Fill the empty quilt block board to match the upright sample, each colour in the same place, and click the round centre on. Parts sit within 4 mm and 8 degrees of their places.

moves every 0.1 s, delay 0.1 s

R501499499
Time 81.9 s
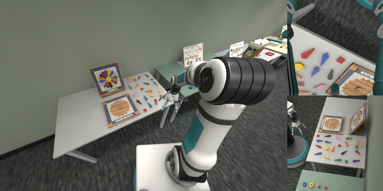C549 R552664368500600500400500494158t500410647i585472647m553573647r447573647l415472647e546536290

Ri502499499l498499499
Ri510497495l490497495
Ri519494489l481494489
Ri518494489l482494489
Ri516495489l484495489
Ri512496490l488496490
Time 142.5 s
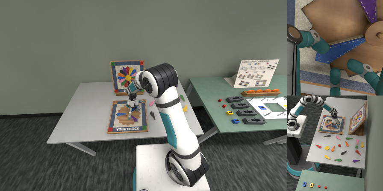C549 R477690376500600501417500555039t500472632i612463629m516522632r484523633l392464633e514555314

R546486514500490500500
R555493516500489500500
R558498516500488499500
R559499517500488499500
R559499517500487499500
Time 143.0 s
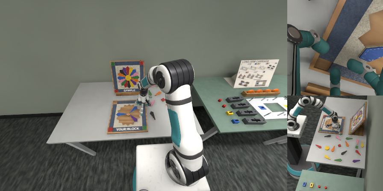C549 R500686383500600501408499539039t500472632i612463629m516522632r484523633l394466635e525551314

R559499518500487500500
R559499518500488500500
R559499518500488499500
R559499517500487499500
R559499518500487499500
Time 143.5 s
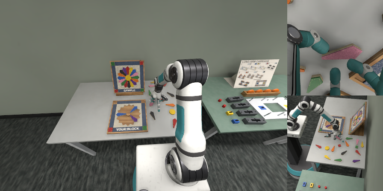C549 R531685393500600501401500517039t500472632i612463629m516522632r484523633l394466635e539552319

R560499517500487499500
R560499517500487499500
R560499518500488500500
R560499518501488500500
R560500518501487499500
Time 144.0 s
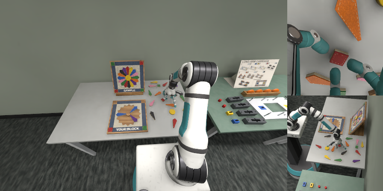C549 R563685403500600500400500493039t500472632i612463629m516522632r484523633l394466635e553558325

R559500517500487499500
R556504517500488499500
R551509515500489500500
R540511511500492500500
R526509507501495499500
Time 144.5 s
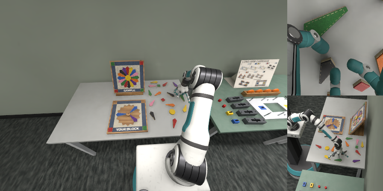C549 R595688414499600499405499469039t500472632i612463629m516522632r484523633l394466635e568572332

R514505504501497499500
hold
hold
hold
hold
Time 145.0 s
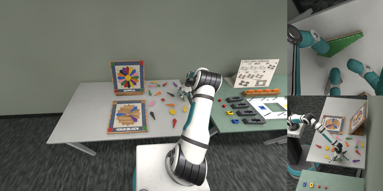C549 R600690415500600500406500465039t500472632i612463629m516522632r484523633l394466635e570575333

hold
R499499499
hold
R499499499
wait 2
R500507498
R500515498
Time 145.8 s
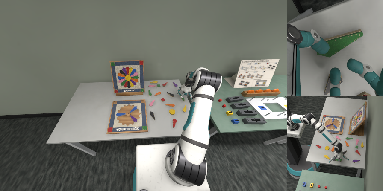C549 R600691415500600500406500465039t500472632i612463629m516522632r484523633l394466635e570575333

R500518498500499500500
R500515499t500502500m499499500r501499500l493498494
R500511499t500505500m497496500r503496500
R500507499l494498494
Rt500504500m497496500r503496500
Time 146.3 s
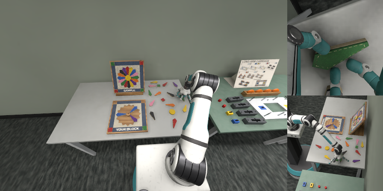C549 R600699415500600500406500465034t500475632i612463629m515521633r485521633l389464631e571579335

Rt500499500m497496500r500499500
Rm497496500
Rt500501499i499501501m500499499r501498499l497499497
Rt500503499i497501503l499499499
Rr502498499
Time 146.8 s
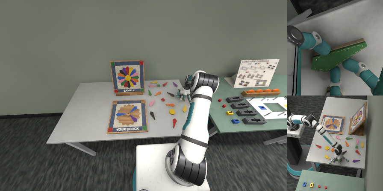C549 R600699415500600500406500465030t500476632i612464629m512517632r486519633l391465633e571579336

Ri496501503m500500499r501498499l500499500
R500495499i495502504
R499489499i495502504l500501500
R494481497500503500500m500499500
R487475494500506500500
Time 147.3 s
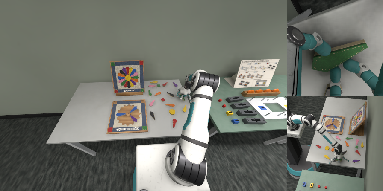C549 R600697415500600500406500465029t500477632i606466635m512517632r487519633l392465634e571578335

R476472489500510500500i498500502l502500501
R465473484500515500500l503501502
R456482480500519500500
R450493478500521500500r500498499l503501502
R449499477499522500500
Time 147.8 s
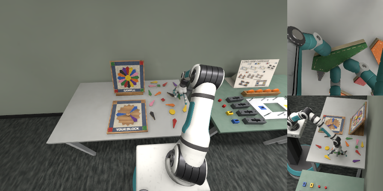C549 R583685408500600501400500490029t500477632i604466637m512517632r487519633l395466636e563564328

R449499477499523501500
R449499477500522501500
R450499477500522501500
R450499477500522500500
R451499478499522500500
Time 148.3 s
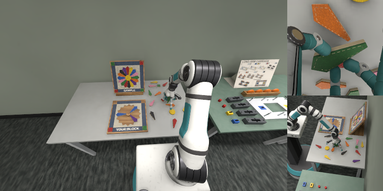C549 R556685395500600500405500531029t500477632i603466637m512517632r486519633l397467637e550554321

R451500478499522501500
R452500478500522501500
R452499478500521501500
R452499478500521501500
R452499479500521501500
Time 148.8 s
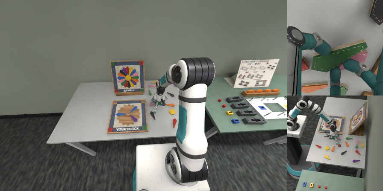C549 R530685384500600500425500566029t500477632i603466637m512517632r486519633l397467637e539549315

R452499478499521500500
R453499478499521500500
R453499479500521501500
R454500479500521501500
R455502479500521501500
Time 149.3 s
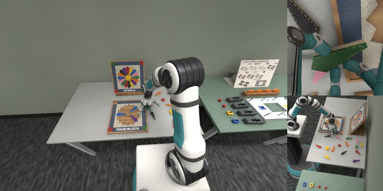C549 R504685372501600500456501590029t500477632i603466637m512517632r486519633l397467637e528547309

R458506481500519501500
R464510483500516501500
R475511488499512501500
R485508492500507501500
R494504496500503501500
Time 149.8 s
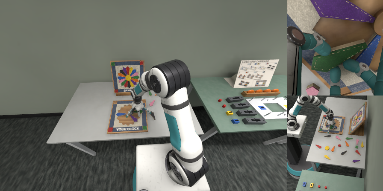C549 R486690364501600499483501599029t500477632i603466637m512517632r486519633l397467637e519548308

hold
hold
hold
hold
R502499499
hold
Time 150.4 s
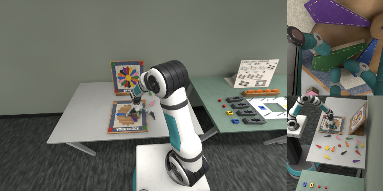C549 R484691364500600499485501599029t500477632i603466637m512517632r486519633l397467637e517549308

hold
hold
R501503500500499500500
R501507500501498500500
R499508500
R495507499
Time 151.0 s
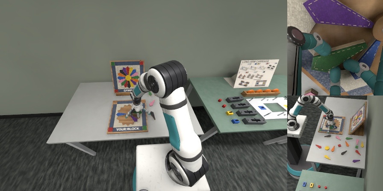C549 R484693364500600500483500599029t500477632i603466637m512517632r486519633l397467637e517550310

R493504499
R492500499
R496499499
hold
R501500499
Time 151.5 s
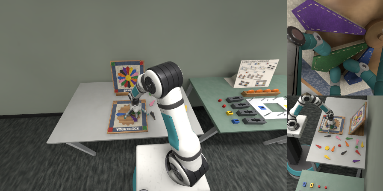C549 R481695364500600500483500599029t500477632i603466637m512517632r486519633l397467637e515551310

R501500499m501499500
R500501499t500501500m500499500r500499500
Rt500499500m500501500r500501500
Rm500501500r499501500
Rt500499500r499501500
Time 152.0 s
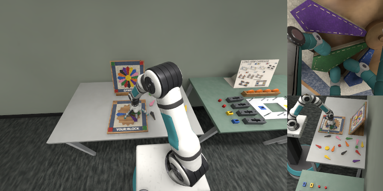C549 R481695364500600500483500599030t500476633i603466637m512517632r486520633l397467637e514552311

Rt500499500m501502500r499501500
Rt500496500i503499498m503504500r498503500l497499498
R501496499i505499496m503504500l495498496
R501493499
R501494499i504499497l495498496
